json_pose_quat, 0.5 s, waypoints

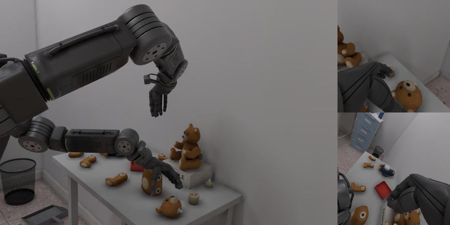R 612 -10 295, 0 0 -100, 35 94 0, 0, tips 12 35 104, 18 42 105, 4 41 105, -10 42 102, -24 44 92. L 579 -126 73, -8 -50 -86, -99 15 0, 81, tips 13 14 102, 18 -92 103, 4 -92 104, -11 -93 101, -24 -90 83. Base. Camera -47 -769 562, 67 70 -25, 73 -68 6
{"right": {"position": [0.612, -0.010, 0.295], "rotation": [0.000, -0.179, -0.984, -0.001], "gripper": 0.000, "thumb": [0.012, 0.035, 0.104], "index": [0.018, 0.042, 0.105], "middle": [0.004, 0.041, 0.105], "ring": [-0.010, 0.042, 0.102], "little": [-0.024, 0.044, 0.092]}, "left": {"position": [0.579, -0.126, 0.073], "rotation": [0.197, 0.628, -0.733, 0.170], "gripper": 0.081, "thumb": [0.013, 0.014, 0.102], "index": [0.018, -0.092, 0.103], "middle": [0.004, -0.092, 0.104], "ring": [-0.011, -0.093, 0.101], "little": [-0.024, -0.090, 0.083]}, "base": [0.000, 0.000, 0.000]}

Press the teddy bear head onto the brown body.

{"right": {"thumb": [0.013, 0.037, 0.103], "index": [0.018, 0.039, 0.105], "middle": [0.004, 0.040, 0.104], "little": [-0.023, 0.044, 0.092]}, "left": {"position": [0.575, -0.151, 0.033], "thumb": [0.013, 0.013, 0.102], "index": [0.018, -0.093, 0.102], "middle": [0.004, -0.093, 0.104], "ring": [-0.011, -0.093, 0.100]}}
